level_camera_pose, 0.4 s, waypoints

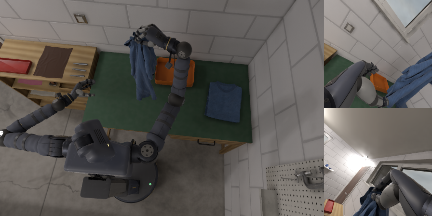R -112 720 619, -81 49 33, -46 -87 18, 0, tips 17 29 123, 21 43 123, 5 46 125, -13 47 121, -27 49 109. L -428 1101 562, 98 18 10, 11 0 -99, 80, tips 15 1 124, 21 -94 125, 4 -94 125, -13 -95 121, -28 -95 107. Base. Camera 2361, 0 93 36, 100 0 0
R472680405419549533454413518000t500500500i500500500m500500500r500500500l500500500 L393775391598518510511500401080t500500500i500500500m500500500r500500500l500500500 B500500500

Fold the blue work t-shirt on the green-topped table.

R471677404415550515451413508000t503539480i497481489m500488493l499499500 L393775391598518511511500401080 B500500499
